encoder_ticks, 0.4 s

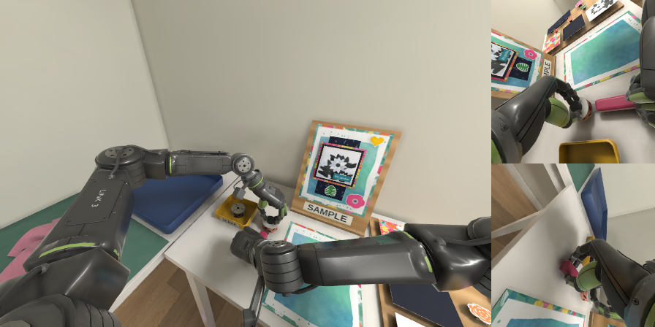R joints 96 1 -106 115 -140 57 -142, 356 161 21, 49 -3 -87, 6 100 0, 20, tips 15 29 124, 24 64 125, 6 64 125, -10 43 56, -22 42 51. L joints 99 50 -105 99 116 -49 -37, 483 149 47, 1 0 -100, -26 97 0, 18, tips 16 -30 124, 24 -62 125, 6 -63 125, -10 -43 56, -22 -41 51. Torso joints 302. Base. Camera 102 45 494, 76 40 -51, 47 -88 0
3136,2059,840,3352,460,2694,437,20,15,29,124,24,64,125,6,64,125,-10,43,56,-22,42,51,3171,2620,853,3170,3364,1489,1623,18,16,-30,124,24,-62,125,6,-63,125,-10,-43,56,-22,-41,51,302,0,0,2048

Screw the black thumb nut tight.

3136,2059,840,3353,459,2695,437,6,18,51,116,22,53,122,5,52,120,-10,43,56,-21,41,51,3093,2472,952,2911,3524,1124,1055,3,15,-42,120,23,-56,123,5,-57,123,-11,-43,56,-21,-40,52,302,0,0,2048
